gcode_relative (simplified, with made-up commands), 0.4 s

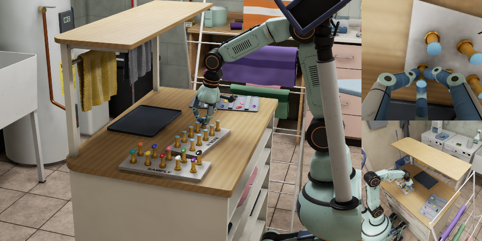R 425 -41 894, 17 -5 -98, 46 89 3, 6, tips 0 -10 146, 10 6 146, -10 5 145. Base. Camera -60 1735 1600, 29 -89 -36, -95 -31 0

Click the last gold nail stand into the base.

G91 G1 X-0.1 Y0.3 Z2.9 A0.0 B0.0 C0.0 S17.9
M100 (thumb) 0.0 6.2 -4.2
M100 (index) -7.5 -5.3 -8.6
M100 (middle) 6.8 -3.6 -6.8
